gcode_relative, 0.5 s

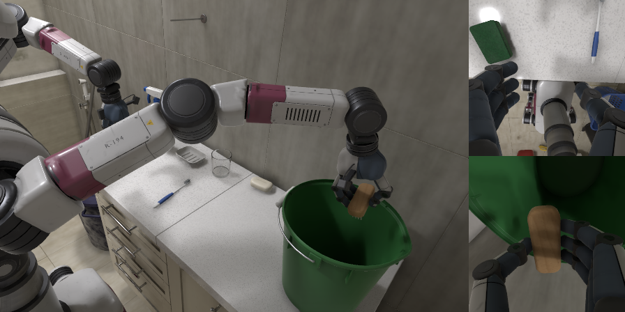R 647 -619 301, 25 -17 -95, -8 98 -19, 31, tips 0 -25 144, 23 23 147, 0 23 147, -23 23 147. L 471 120 196, 7 -7 -100, 0 -100 7, 75, tips 0 47 145, 23 -45 147, 0 -45 147, -23 -45 147. Camera 32 -749 763, 63 54 -56, 67 -74 6

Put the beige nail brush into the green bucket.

T1 G91 G1 X-1.0 Y0.2 Z-2.3 A0.0 B-0.4 C0.0 S16.2
T2 G91 G1 X-1.0 Y0.0 Z-3.5 A0.4 B-0.4 C0.0 S75.1
